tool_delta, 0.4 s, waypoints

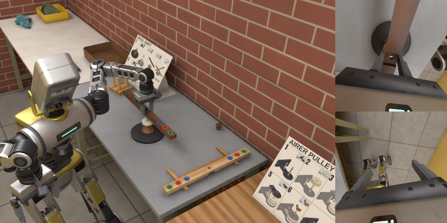R -379 808 682, 0 100 0, -58 0 -81, 110. L -95 956 1415, 0 100 0, -84 0 -54, 36. Base. Camera 1093, 1 56 83, 100 -1 0

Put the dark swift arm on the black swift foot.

R500500500 L501500510500500500464 B500500500
